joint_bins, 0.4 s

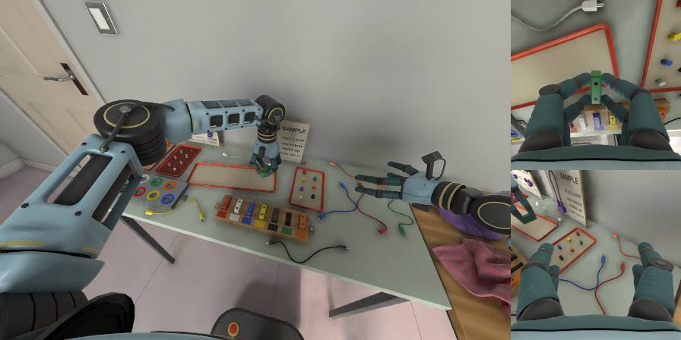R joints 3 66 0 120 82 -43 77, 533 -250 153, 70 54 -47, 61 -79 0, 112, tips 19 -66 131, 19 66 131, -19 66 131, -19 -66 131. L joints 101 16 -107 68 -76 81 -52, 560 81 84, 1 0 -100, -19 -98 0, 11, tips 19 13 130, 19 -13 131, -19 -13 131, -19 14 131. Torso joints 591. Base. Camera 131 18 515, 69 16 -71, 22 -97 0

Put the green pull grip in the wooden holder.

128 128 128 128 128 128 128 255 128 128 128 128 128 128 128 128 128 128 128 128 141 124 125 183 131 115 199 0 128 128 128 128 128 128 128 128 128 128 128 128 128 128 128 128
